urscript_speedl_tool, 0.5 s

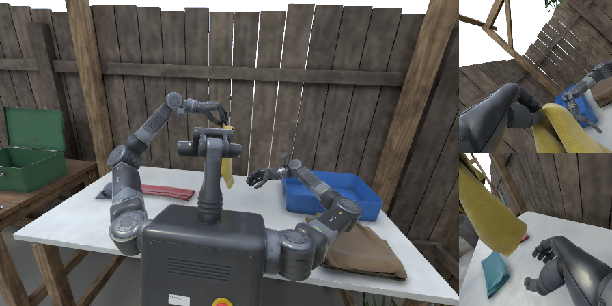R 133 499 918, -72 52 -45, -53 -1 84, 46, tips 15 16 125, 21 77 125, 4 78 125, -13 78 122, -28 80 109. L -20 201 910, 61 77 21, -78 62 0, 0, tips 17 -39 126, 22 -55 127, 4 -54 127, -12 -43 120, -27 -49 109. Base. Camera 641, 1 35 94, 100 -4 0

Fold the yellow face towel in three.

speedl(in_tool([0.001, 0.002, 0.001, -0.34, 0.07, 0.21]), a=5) # right
rq_move(132) # right
set_thumb([0.000, 0.000, 0.000]) # right
set_index([0.000, 0.000, 0.000]) # right
set_middle([0.000, 0.000, 0.000]) # right
set_ring([0.000, 0.000, 0.000]) # right
set_little([0.000, 0.000, 0.000]) # right
speedl(in_tool([-0.049, 0.011, -0.008, -0.04, -0.13, -0.30]), a=5) # left
rq_move(255) # left
set_thumb([0.000, 0.000, 0.000]) # left
set_index([0.000, 0.000, 0.000]) # left
set_middle([0.000, 0.000, 0.000]) # left
set_ring([0.000, 0.000, 0.000]) # left
set_little([0.000, 0.000, 0.000]) # left
set_base([0.000, 0.000, 0.000])
